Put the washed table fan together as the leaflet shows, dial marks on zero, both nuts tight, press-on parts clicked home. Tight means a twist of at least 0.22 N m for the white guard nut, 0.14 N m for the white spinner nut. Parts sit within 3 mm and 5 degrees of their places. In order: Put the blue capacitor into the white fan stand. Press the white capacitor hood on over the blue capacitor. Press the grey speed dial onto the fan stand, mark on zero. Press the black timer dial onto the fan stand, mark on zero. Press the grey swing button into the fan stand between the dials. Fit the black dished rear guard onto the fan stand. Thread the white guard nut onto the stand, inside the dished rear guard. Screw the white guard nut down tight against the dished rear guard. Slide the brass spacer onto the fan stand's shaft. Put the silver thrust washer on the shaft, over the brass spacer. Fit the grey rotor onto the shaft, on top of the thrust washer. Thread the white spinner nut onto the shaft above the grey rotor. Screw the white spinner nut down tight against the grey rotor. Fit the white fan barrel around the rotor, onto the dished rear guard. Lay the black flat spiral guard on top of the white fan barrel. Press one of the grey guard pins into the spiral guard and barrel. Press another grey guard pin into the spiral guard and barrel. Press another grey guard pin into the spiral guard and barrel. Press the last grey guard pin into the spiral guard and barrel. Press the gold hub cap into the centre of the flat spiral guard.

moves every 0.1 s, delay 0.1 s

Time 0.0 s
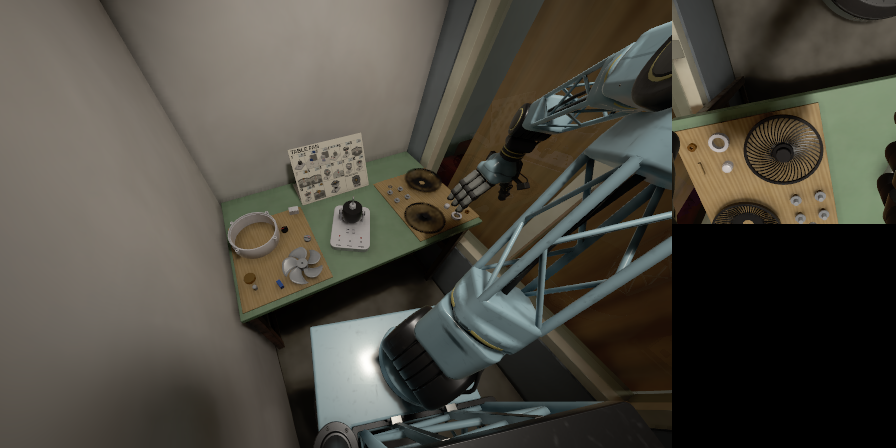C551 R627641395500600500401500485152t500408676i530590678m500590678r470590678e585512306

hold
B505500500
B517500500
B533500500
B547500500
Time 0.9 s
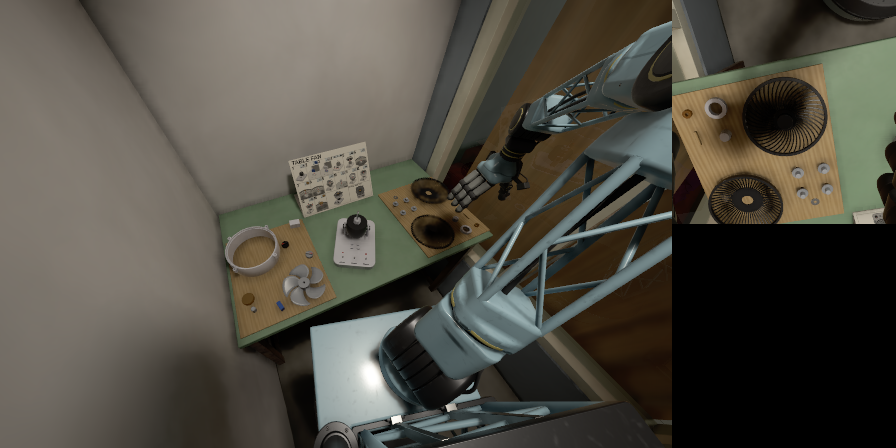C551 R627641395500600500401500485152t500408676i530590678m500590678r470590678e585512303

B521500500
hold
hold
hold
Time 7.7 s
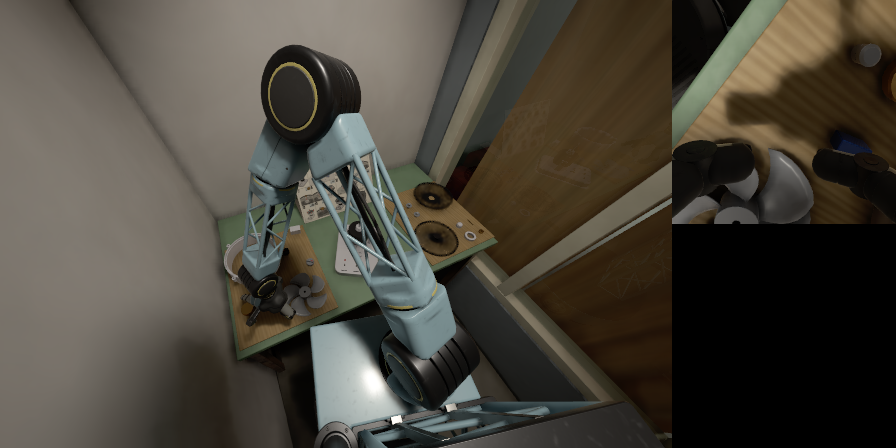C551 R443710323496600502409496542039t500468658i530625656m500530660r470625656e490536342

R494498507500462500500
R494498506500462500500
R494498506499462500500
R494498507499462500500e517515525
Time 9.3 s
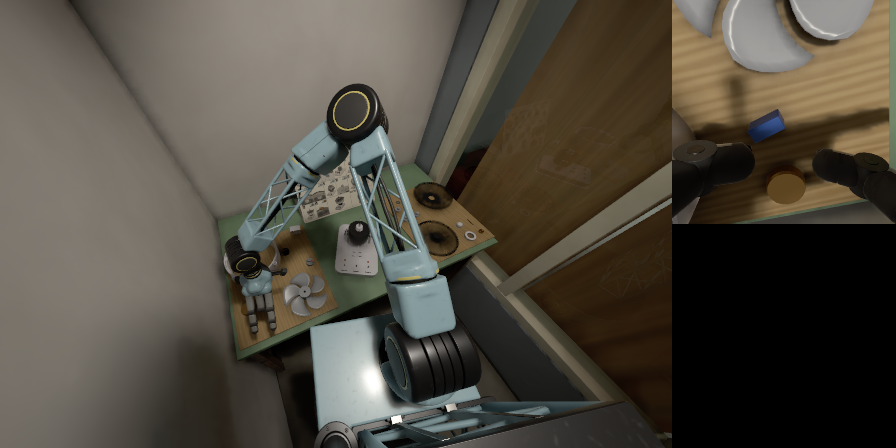C551 R432706333501600495524495403039t500468658i530625656m500530660r470625656e511562375

R495509504501474500500e497517509
R498516501500487500500e493515506
R500514500500496500500
R500506500
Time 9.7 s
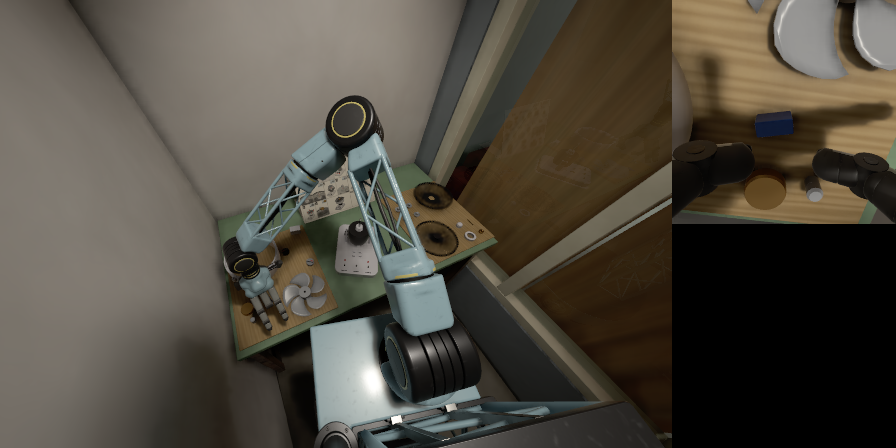C551 R431710335503600496553495415039t500468658i530625656m500530660r470625656e510569379

hold
hold
hold
R499509502502499501500
R497518503503499502500
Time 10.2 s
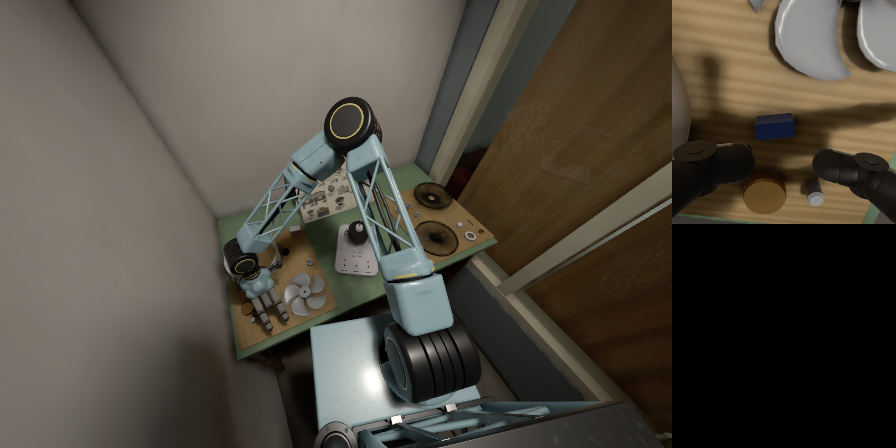C551 R431711335503600496553495415039t500468658i530625656m500530660r470625656e509569379

R497522503
R499519501501500501500
R501515500e495511504
R500512499
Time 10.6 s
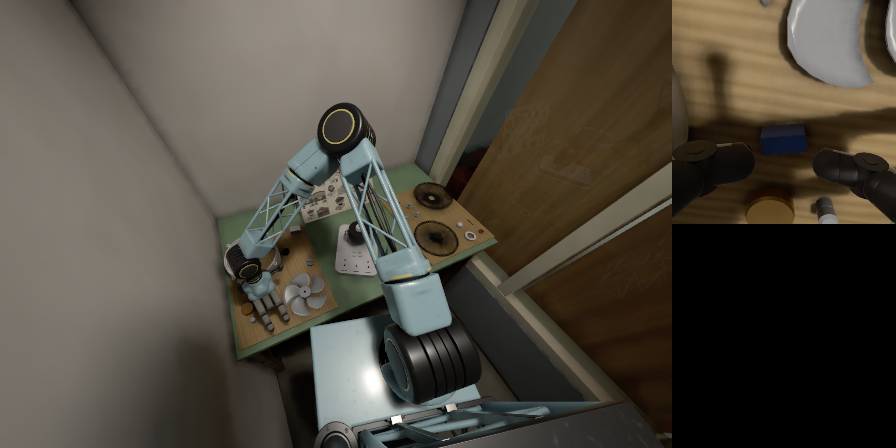C551 R430719336501600499554498416039t500468658i530625656m500530660r470625656e505573380

R500507500
hold
R500500500
Rt500502500m500498500
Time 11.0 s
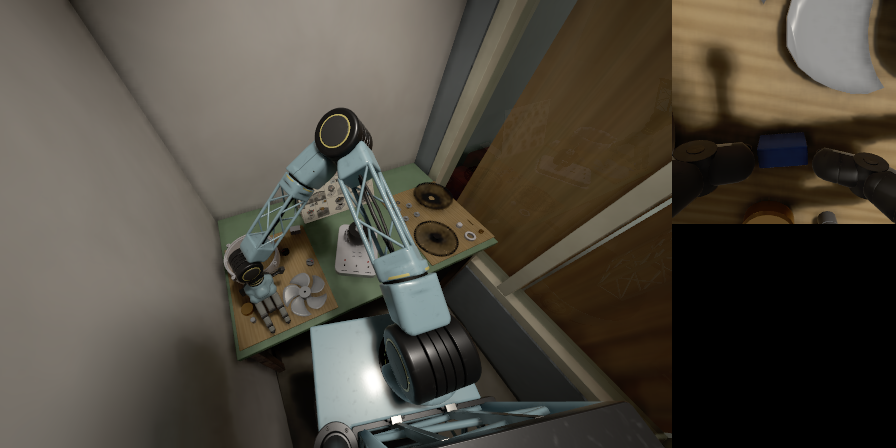C551 R430722336501600499554499416039t500468658i530625656m500530660r470625656e503576380

Rt500506500m500495500
Rt500509500m500491500
Rt500511500m500489500
Rt500499500m500499500
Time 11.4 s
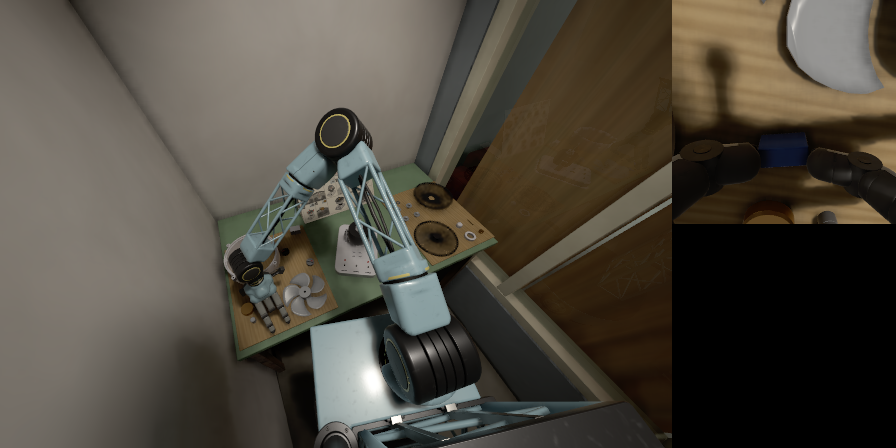C551 R430722336501600499554499416030t500472658i530625656m500526661r470625656e503576380

Rt500500498i500497503m500495497r500497503
Ri500493506r500493506
Rt500503498i500493506m500493497r500493506
Rm500495499
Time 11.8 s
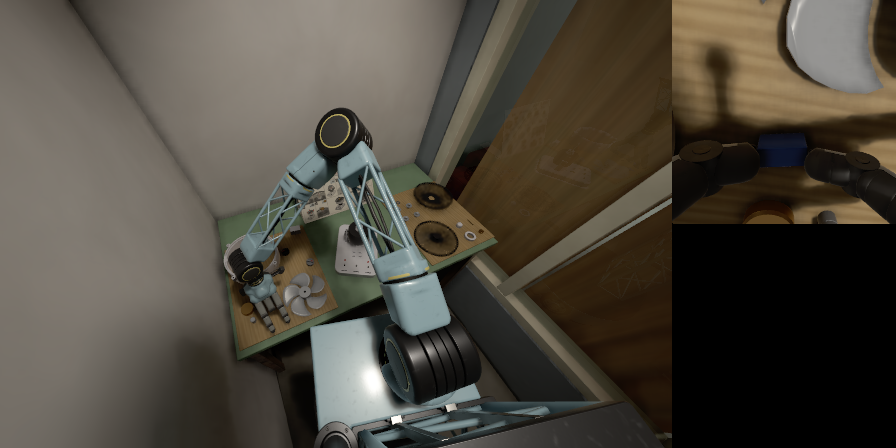C551 R430722336501600499554499416029t500471658i530621660m500524659r470621660e503576380

Rt500504499i500495504m500495499r500495504
Ri500495504m500494498r500495504
Rt500505498i500495504r500495504
R500497500t500506498i500496503m500493497r500496503
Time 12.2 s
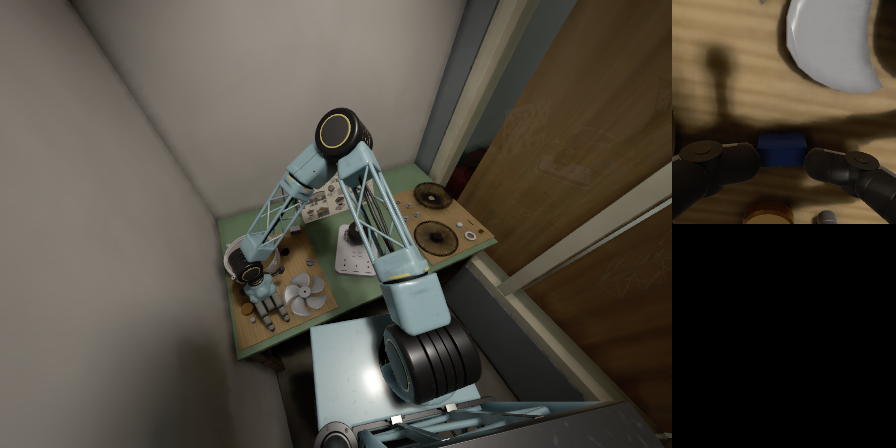C551 R430722336501600499554499416029t500472658i530615665m500524660r470615665e503576381

R501492500
R504481502500503500500t500506498i500497502m500491497r500497502
R510473506500507501500t500507497i500496502m500490496r500496502
R526473515499519501500i500496503m500489496r500496503e539474498
